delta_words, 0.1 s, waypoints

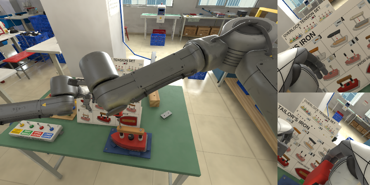R -95 355 363, -1 100 0, 14 0 99, 35, tips 14 24 134, 26 75 135, 7 76 135, -11 46 60. L -253 486 468, 0 100 0, -14 0 -99, 43, tips 14 -21 134, 25 -80 135, 6 -80 135, -11 -43 71. Base. Head 8 40. Camera 687, 0 65 76, 100 0 0

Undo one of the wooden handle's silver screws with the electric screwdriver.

R down 5 ccw 1 close 15t506544482i497477493m499477491r500500500 L left 1 away 1 tipaway 0 open 1t500501500i500500500m500500500r500500500 B500499500 E499500
